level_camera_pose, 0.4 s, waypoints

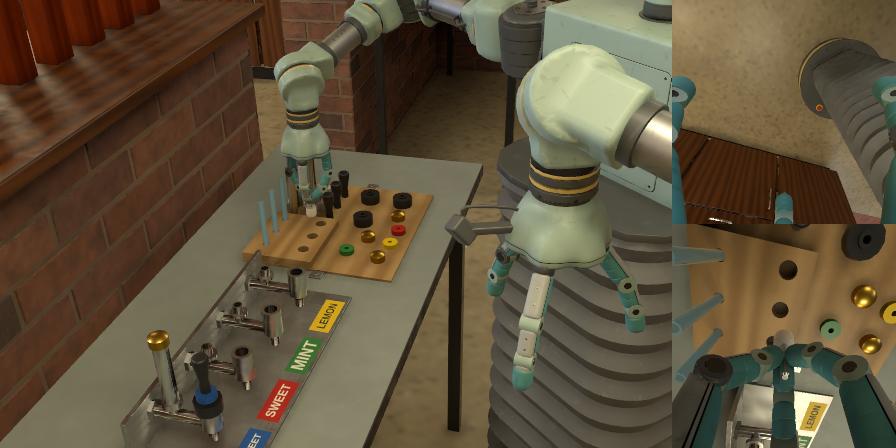R -98 731 1355, 0 100 0, 79 0 -62, 2, tips 0 -9 146, 9 5 146, -7 4 146. L 179 495 622, 0 100 0, -50 0 87, 142, tips 0 82 147, 71 -41 147, -71 -41 147. Base. Camera 849, -3 51 86, 100 6 0
R475683589500600500579500438002t500500500i500500500m500500500 L545624405500600500450500587142t500500500i500500500m500500500 B500500500

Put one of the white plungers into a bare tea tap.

R466673546500600500579500438000t500507497i491495494m509495494
